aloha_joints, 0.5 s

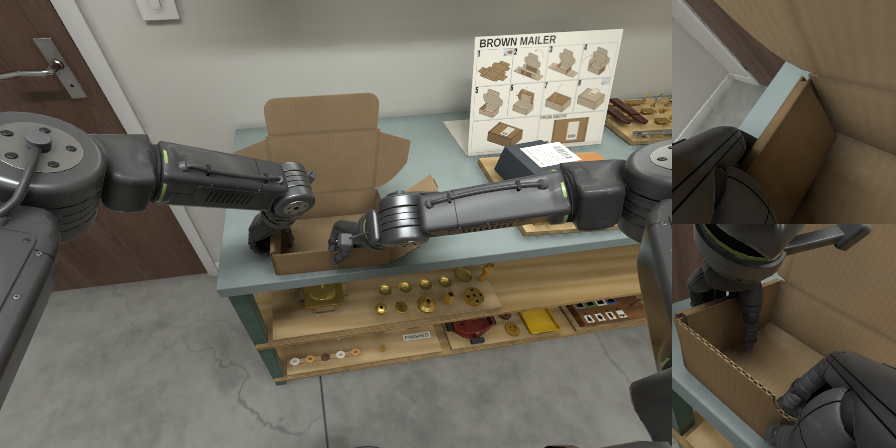R joints 90 43 -114 115 48 -40 90, 475 -56 41, -17 35 -92, 97 21 -10, 0, tips 13 34 104, 17 45 105, 4 44 105, -10 42 101, -23 42 92. L joints 97 8 -125 81 83 -74 144, 551 56 17, -1 -22 -98, -39 -90 20, 39, tips 12 -14 105, 18 -66 105, 4 -64 105, -11 -66 102, -23 -65 92. Torso joints 675. Base. Head -8 49. Camera 128 -12 543, 65 -9 -75, -13 -99 0
[1.698, 0.144, -2.190, 1.417, 1.442, -1.292, 2.516, 0.48, 0.012, -0.014, 0.105, 0.018, -0.066, 0.105, 0.004, -0.064, 0.105, -0.011, -0.066, 0.102, -0.023, -0.065, 0.092, 1.566, 0.743, -1.994, 2.009, 0.836, -0.696, 1.575, 0.00, 0.013, 0.034, 0.104, 0.017, 0.045, 0.105, 0.004, 0.044, 0.105, -0.010, 0.042, 0.101, -0.023, 0.042, 0.092, 0.675, 0.000, 0.000, 0.000, -0.134, 0.850]

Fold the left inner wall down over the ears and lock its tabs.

[1.807, 0.155, -2.213, 1.548, 1.356, -1.299, 2.375, 0.68, 0.013, -0.008, 0.104, 0.018, -0.076, 0.106, 0.004, -0.073, 0.106, -0.011, -0.070, 0.102, -0.024, -0.072, 0.092, 1.559, 0.744, -1.998, 2.011, 0.827, -0.696, 1.577, 0.00, 0.012, 0.063, 0.087, 0.016, 0.023, 0.093, 0.003, 0.039, 0.103, -0.010, 0.040, 0.101, -0.023, 0.042, 0.092, 0.676, 0.000, 0.000, 0.000, -0.134, 0.850]
